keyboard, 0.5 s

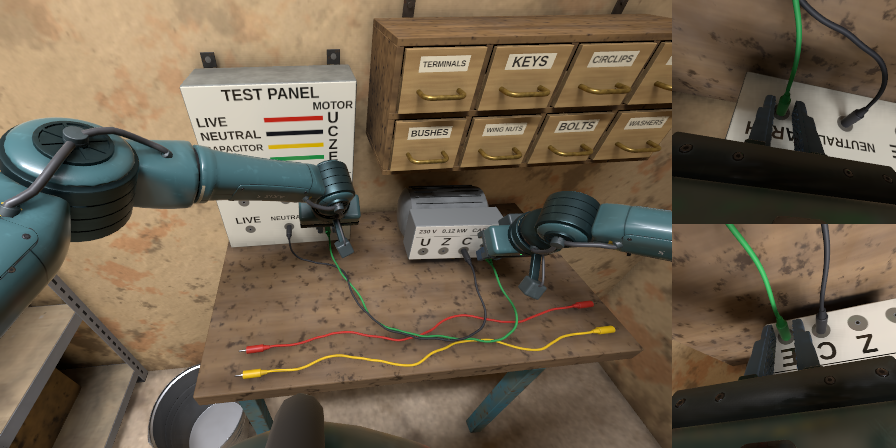R 305 448 417, -3 87 50, -100 0 -5, 21. L -18 447 497, -6 86 50, -100 -1 -9, 21. Base. Head -6 41. Camera 513, 0 66 75, 100 0 0

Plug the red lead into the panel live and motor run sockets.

R> d10 r17 s16 e2 L> a5 r16 s23 q3
